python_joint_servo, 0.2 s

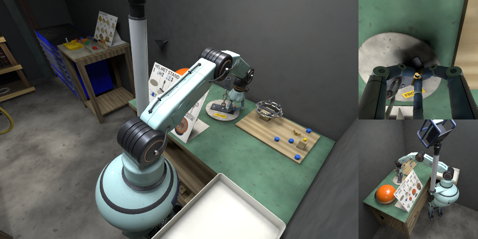R joints -52 60 60 0 59 130, 377 525 29, -7 2 -100, 21 -98 -3, 12, tips 0 -15 133, 11 6 131, -12 6 132. Torso joints 310. Base. Camera 144 -386 738, -7 75 -66, 100 9 -1
arm.servo_j([-0.907, 1.040, 1.051, -0.004, 1.025, 2.261])
arm.gripper.move(0.012)
arm.move_thumb(0.000, -0.015, 0.133)
arm.move_index(0.011, 0.006, 0.131)
arm.move_middle(-0.012, 0.006, 0.132)
torso.move(0.310)
base.move(0.000, 0.000, 0.000)

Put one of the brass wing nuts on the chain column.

arm.servo_j([-0.907, 1.048, 1.047, -0.004, 1.020, 2.262])
arm.gripper.move(0.000)
arm.move_thumb(0.000, -0.011, 0.130)
arm.move_index(0.009, 0.003, 0.130)
arm.move_middle(-0.008, 0.000, 0.128)
